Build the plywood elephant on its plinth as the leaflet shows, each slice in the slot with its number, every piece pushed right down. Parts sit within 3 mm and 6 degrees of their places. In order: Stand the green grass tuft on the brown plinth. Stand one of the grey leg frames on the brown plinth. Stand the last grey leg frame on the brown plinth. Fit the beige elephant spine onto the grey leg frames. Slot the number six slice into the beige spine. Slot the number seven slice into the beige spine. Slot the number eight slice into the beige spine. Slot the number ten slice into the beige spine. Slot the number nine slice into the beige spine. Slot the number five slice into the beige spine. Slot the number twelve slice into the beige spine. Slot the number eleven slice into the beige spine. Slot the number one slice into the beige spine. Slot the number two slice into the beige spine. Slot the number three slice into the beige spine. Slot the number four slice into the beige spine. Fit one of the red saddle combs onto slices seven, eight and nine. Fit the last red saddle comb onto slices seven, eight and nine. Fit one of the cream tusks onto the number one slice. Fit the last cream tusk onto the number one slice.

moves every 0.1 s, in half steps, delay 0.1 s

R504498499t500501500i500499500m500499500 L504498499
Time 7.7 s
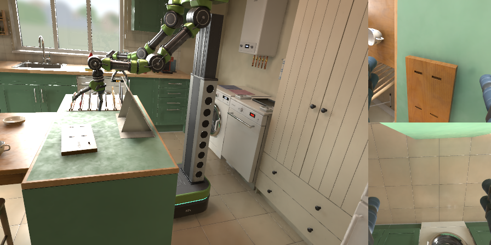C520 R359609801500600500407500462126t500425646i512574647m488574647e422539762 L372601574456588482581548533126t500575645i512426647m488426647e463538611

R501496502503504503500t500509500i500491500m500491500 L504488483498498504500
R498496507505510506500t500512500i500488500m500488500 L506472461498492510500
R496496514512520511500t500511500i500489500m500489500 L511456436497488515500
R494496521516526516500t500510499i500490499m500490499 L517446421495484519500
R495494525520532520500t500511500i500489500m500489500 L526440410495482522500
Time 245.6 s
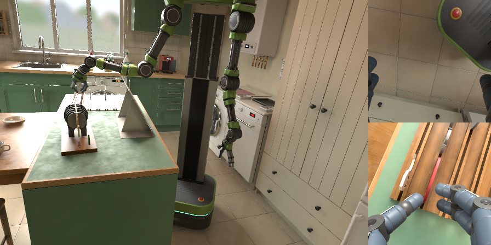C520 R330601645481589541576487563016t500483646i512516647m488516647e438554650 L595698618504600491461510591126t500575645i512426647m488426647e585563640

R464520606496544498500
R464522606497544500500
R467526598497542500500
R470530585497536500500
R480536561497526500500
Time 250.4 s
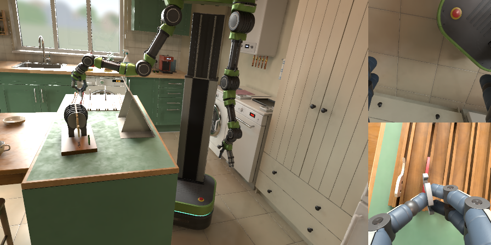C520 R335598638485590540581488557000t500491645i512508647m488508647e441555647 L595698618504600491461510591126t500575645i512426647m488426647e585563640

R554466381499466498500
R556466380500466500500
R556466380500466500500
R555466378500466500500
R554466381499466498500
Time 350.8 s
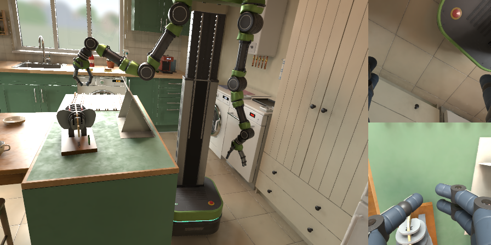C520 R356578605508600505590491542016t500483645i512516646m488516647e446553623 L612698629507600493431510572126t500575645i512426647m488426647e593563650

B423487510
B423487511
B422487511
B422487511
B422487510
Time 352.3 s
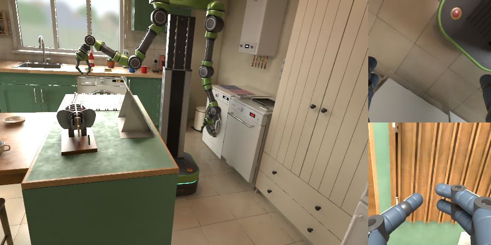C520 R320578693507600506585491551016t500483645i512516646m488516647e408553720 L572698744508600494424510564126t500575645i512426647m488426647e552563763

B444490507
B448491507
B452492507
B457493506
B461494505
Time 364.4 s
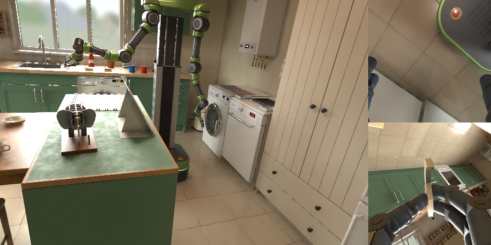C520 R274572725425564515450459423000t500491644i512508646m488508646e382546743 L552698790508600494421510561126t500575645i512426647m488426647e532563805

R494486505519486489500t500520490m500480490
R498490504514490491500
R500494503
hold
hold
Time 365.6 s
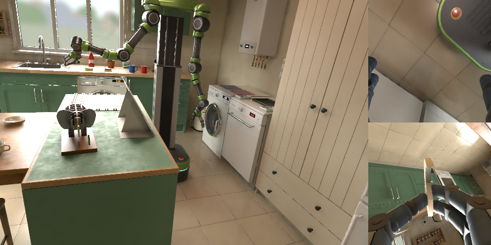C520 R274570724428567516454470417000t500491644i512508646m488508646e382544739 L553698788508600494421510561126t500575645i512426647m488426647e534563802

B519505496
R503498500 B521506495
B524507494
B528509494
B531509493
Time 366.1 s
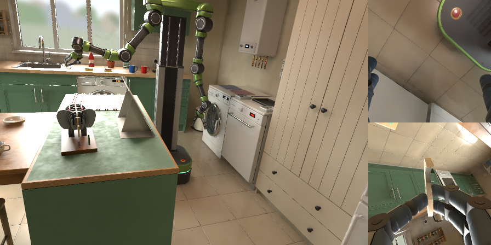C520 R279570718428567517452470417000t500491644i512508646m488508646e388544731 L559698777508600494423510562126t500575645i512426647m488426647e541563791

B533510493
B536511492
B539512492
B542513491
B544513490
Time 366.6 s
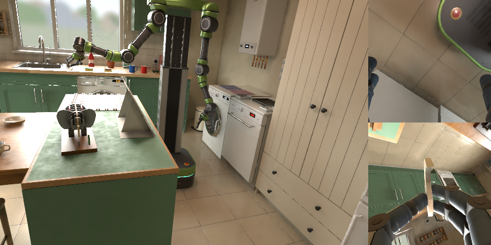C520 R288570708428567519450470419000t500491644i512508646m488508646e397544717 L569698759507600494424510565126t500575645i512426647m488426647e552563773

B547514489
B549515489
B552516489
B554516488
Ri500480489m500480489 B556516488
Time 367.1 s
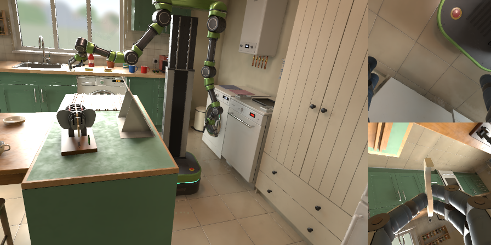C520 R299570694429567522447470421000t500491644i512508646m488508646e408544698 L582698734507600493427510567126t500575645i512426647m488426647e566563748

B558517488
B560518487
B562519486
B563519486
B565519486
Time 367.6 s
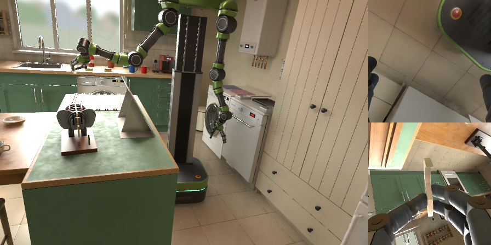C520 R311570676430567525443470423000t500491645i512508646m488507646e421544675 L596698703507600493430510571126t500575645i512426647m488426647e581563717

B567519485
B568520485
B569521485
B570521485
B572521484
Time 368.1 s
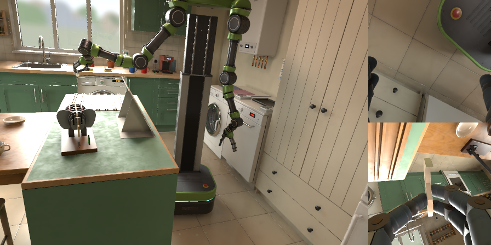C520 R326570652432567529439470427000t500491645i512508646m488507646e435544648 L612698663506600493434510575126t500575645i512426647m488426647e596563681

B572521484
B573522484
B573522484
B574522484
B574521484
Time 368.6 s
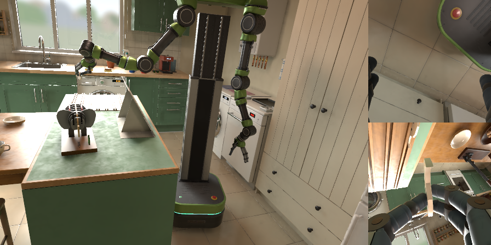C520 R338570631434567533435470430000t500491645i512508646m488507646e447544618 L624698627506600492438510578126t500575645i512426647m488426647e610563642

B574522484
B574522484
B574522484
B574521484
B574522484
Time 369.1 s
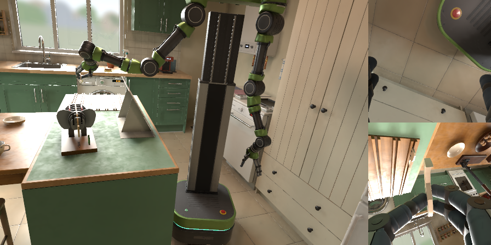C520 R350570606435567536431470434000t500491645i512508646m488507646e458544587 L636698586506600492443510581126t500575645i512426647m488426647e623563601

B573522484
B572521484
B571521484
B571521484
B569521485
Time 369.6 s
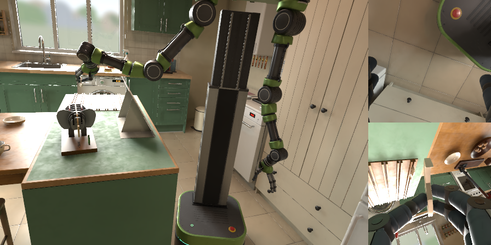C520 R361570582438567540428470438000t500491645i512508646m488507646e468544556 L644698545505600492448510585126t500575645i512426647m488426647e632563561

B568520485
B567519486
B566519486
B564519486
B562519486
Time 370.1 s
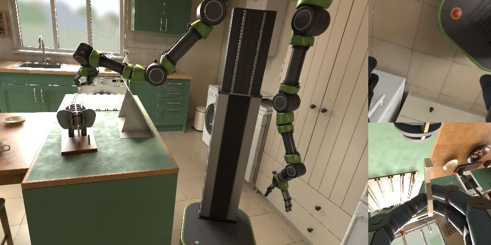C520 R369570558440567543425470442000t500491645i512508646m488507646e474544527 L650698506505600492452510587126t500575645i512426647m488426647e639563524

B560518487
B558517487
B556517488
B554516488
B552516489
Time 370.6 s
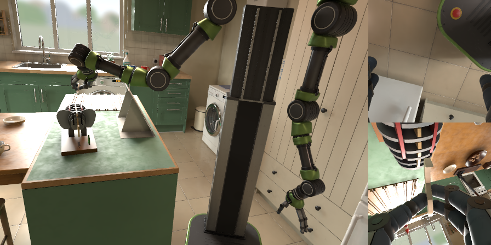C520 R375570537442567546422470445000t500491645i512508646m488507646e479544502 L654698473504600491456510589126t500575645i512426647m488426647e644563491

B550515489
B547514490
B545513490
B542512491
B539512491
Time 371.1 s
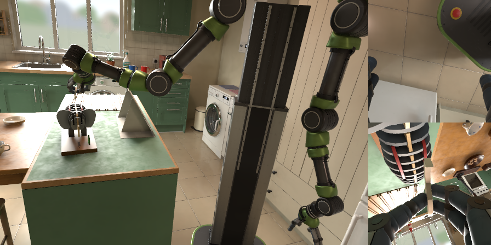C520 R380570520444567548420470448000t500491645i512508646m488507646e482544482 L656698445504600491459510591126t500575645i512426647m488426647e646563465

B536511492
B534511492
B531509493
B528508494
B525508495
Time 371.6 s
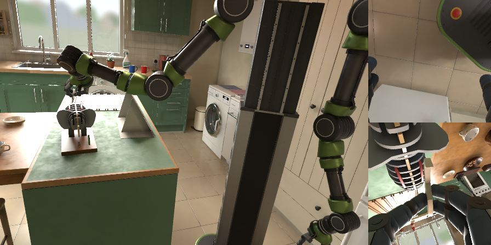C520 R383570508445567550419470450000t500491645i512508646m488507646e484544467 L656698425504600491462510592126t500575645i512426647m488426647e647563446

B522507495
B519506496
B516505497
B513504497
B509503497
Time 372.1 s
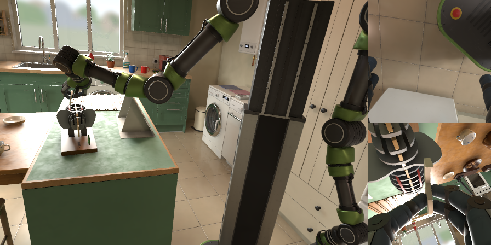C520 R384570500446567550418470452000t500491645i512508646m488507646e484544459 L657698413504600491463510593126t500575645i512426647m488426647e647563436

B506502498
hold
hold
hold
R504504499498500494500
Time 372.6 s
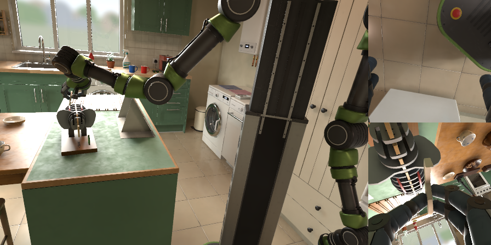C520 R384570499446567551418470452000t500491645i512508646m488507646e485544458 L657698411504600491464510593126t500575645i512426647m488426647e648563434

R505512493497498487500
R508524488495496478500
R510532487494496474500
R510534487492496472500
R508532488491496474500
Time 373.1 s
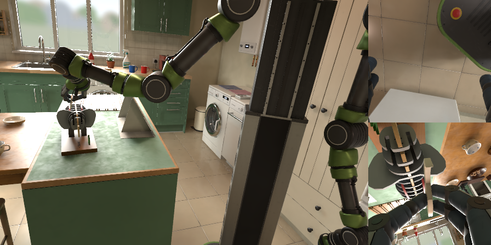C520 R385575497455576547415480451000t500491645i512508646m488507646e481541458 L657698411504600491464510593126t500575645i512426647m488426647e648563434

R508534491492496478500
R506532492496498485500
R506524498498498491500
R504510499
hold
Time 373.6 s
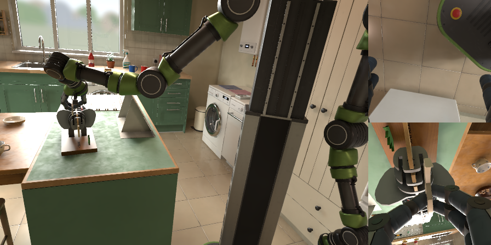C520 R386582495463582544414488450000t500491645i512508646m488507646e478538458 L656698411504600491464510593126t500575645i512426647m488426647e648563434

hold
R503500500500500497500
R503506500499498496500
R503512500
R503518500
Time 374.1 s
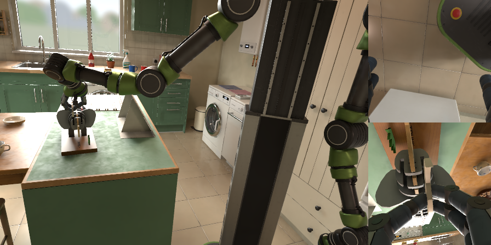C520 R386583495464583543414490449000t500491645i512508646m488507646e478538458 L657698411504600491464510593126t500575645i512426647m488426647e648563434

R501514502
hold
hold
Rt500519490m500479488
hold
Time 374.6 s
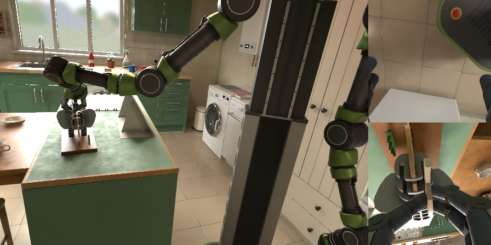C520 R386585495464583543415490449000t500491645i512508646m488507646e478538458 L657698411504600491464510593126t500575645i512426647m488426647e648563434

hold
R504504502502500499500
R504510502
R504516502
R503518500
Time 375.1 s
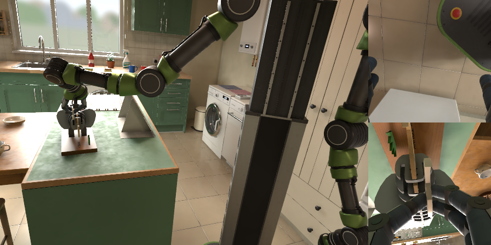C520 R387586495465583544414491449000t500491645i512508645m488507646e477538458 L657698411504600491464510593126t500575645i512426647m488426647e648563434

R503520500
R503518500
R503512500
hold
hold
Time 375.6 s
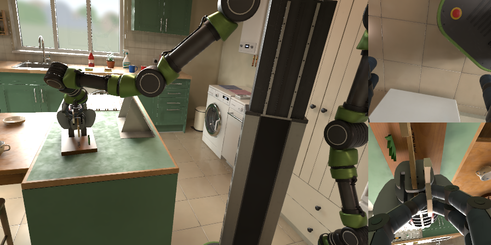C520 R387590495465583544414491449000t500491645i512508645m488507646e477538458 L657698411504600491464510593126t500575645i512426647m488426647e648563434

hold
Rt500515493i500485492m500485492
Rt500505498i500495498m500495498
R501500502t500499500i500501500m500501500
Rt500498500i500502500m500502500
R503496500t500497500i500503500m500503500
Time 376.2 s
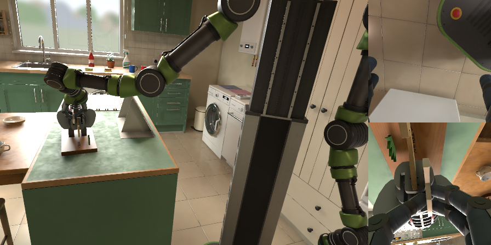C520 R386590495465583544414491449003t500489645i512509646m488509646e477538458 L657698411504600491464510593126t500575645i512426647m488426647e648563434

R504494502t500496500i500504500m500504500
R504488502t500486500i500513500m500514500
R503484503t500478500i500517501m500518500
R504482502t500477500
R504480502502500499500t500487500
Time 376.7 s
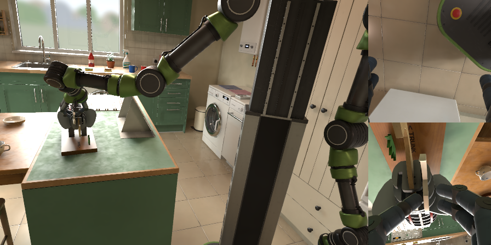C520 R387589495465583543414491449033t500473645i512523646m488523646e477538458 L657698411504600491464510593126t500575645i512426647m488426647e648563434

R506478508503500497500t500499500i500504500m500504500
R509476516503500495500t500505501
R512476524503500495500
R513476525504500492500
R515476527504500492500
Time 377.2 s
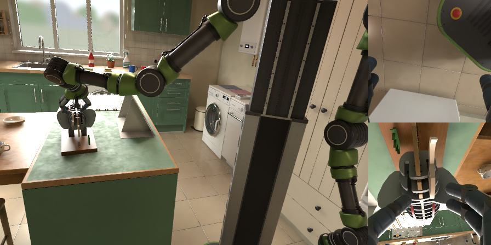C520 R388584498467583545414494449042t500469646i512529647m488529646e477538459 L657698411504600491464510593126t500575645i512426647m488426647e648563434

R513478525504502492500
R513488525504502492500
R512500521
R509514516502500496500
R505524509
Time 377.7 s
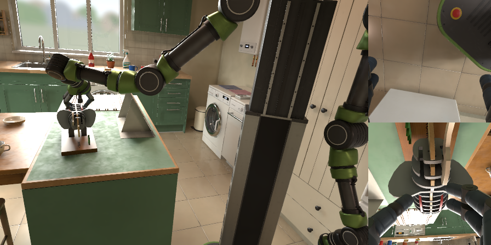C520 R390582503472584547414500449042t500470646i512529647m488529646e477537460 L657698411504600491464510593126t500575645i512426647m488426647e648563434

R503530503502500499500
R503532500
R503530500
R503528500
R503522500
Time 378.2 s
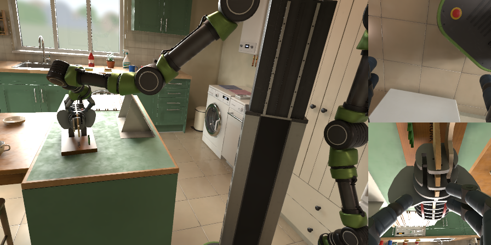C520 R390589503473584548414501449042t500470646i512529647m488529646e476536460 L657698411504600491464510593126t500575645i512426647m488426647e648563434

R503514500
R503508500
hold
hold
hold
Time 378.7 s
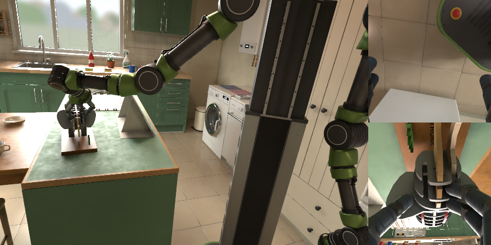C520 R390592503473584548414501449042t500470646i512529647m488529646e476536460 L657698411504600491464510593126t500575645i512426647m488426647e648563434

R503474500t500509500i500492500m500492500
R503450500500500503500t500513500i500488500m500488500
R504428502503500513500i500488500m500488500
R504422502506500523500t500507498i500495499m500495499
R507426502510500531500t500515494i500488496m500489496
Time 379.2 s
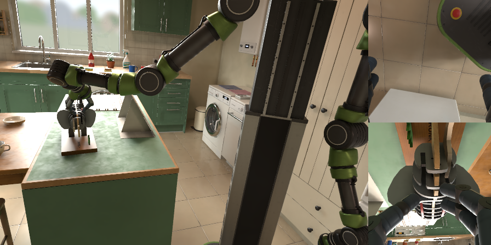C520 R390582503468581549414497449018t500482646i512518647m488518646e479539460 L656698411504600491464510593126t500575645i512426647m488426647e648563434

R506434500511500532500t500501500i500498500m500498500
R506450500510500528500t500504499i500497499m500497499
R504462499508500522500t500494503i500503502m500503502
R503478500
hold
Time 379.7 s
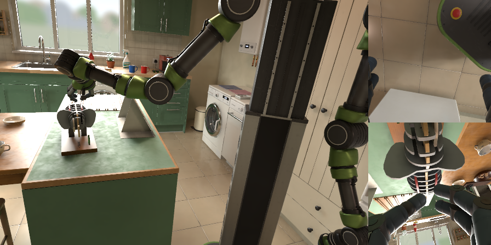C520 R391572503454571553416485449011t500486644i512514646m488514646e486545458 L657698411504600491464510593126t500575645i512426647m488426647e648563434

hold
Ri500501500
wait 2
B499500500
B495498501
B490495503
B483492504
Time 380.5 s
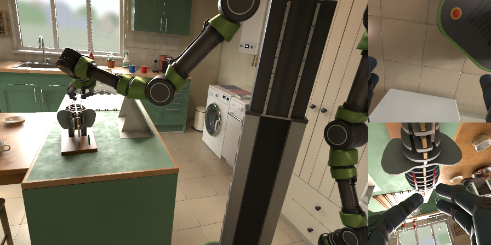C520 R390571504454570554416484448015t500483646i512516646m488516646e486545460 L657698412504600491464509593126t500575645i512426647m488426647e647563436

B477489505
B471486506
B466483508
B461481509
B457479511
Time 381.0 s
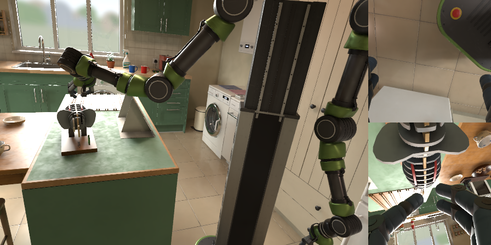C520 R386571515452570553417484447015t500483646i512516646m488516646e482545474 L654698429504600491462510592126t500575645i512426647m488426647e644563454

B452477512
B448475513
B444473513
B441471514
B437469515
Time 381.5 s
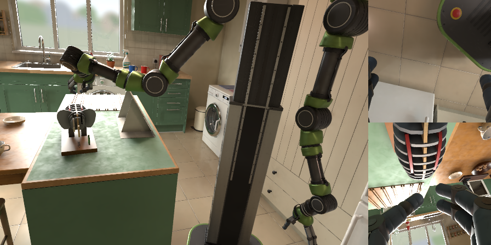C520 R377571533450570550420484443015t500483646i512516646m488516646e475545498 L649698459504600491458510590126t500575645i512426647m488426647e637563485

B435468515
B433467516
B431466516
B430466517
B430466516
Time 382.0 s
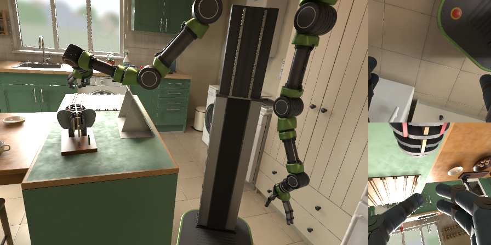C520 R364571557447570548423484438015t500483646i512516646m488516646e464545528 L640698499505600492453510588126t500575645i512426647m488426647e627563524

B430466517
B430466516
B432466516
B433467516
B435468516
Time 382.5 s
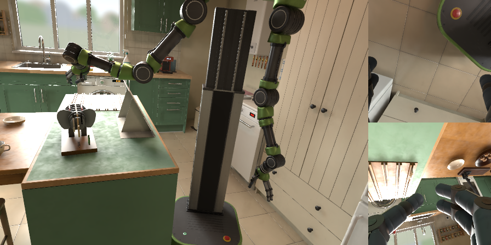C520 R350571582445571544427484434015t500483646i512516646m488516646e450545558 L628698540505600492448510585126t500575645i512426647m488426647e614563564

B437470515
B441471514
B444472513
B447474513
B451477512
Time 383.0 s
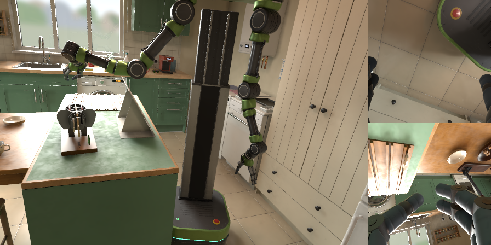C520 R336571603442571541430484430015t500483646i512516646m488516646e438545583 L616698574506600492443510582126t500575645i512426647m488426647e601563597

B456479510
B461481509
B466484508
B472487507
B477489505
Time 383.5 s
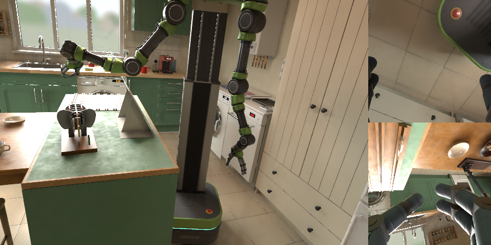C520 R326571616441571539432484428015t500483646i512516646m488516646e430545598 L607698597506600492440510580126t500575645i512426647m488426647e592563618

B483491504
B489494503
B495498501
B496499501
B493499502
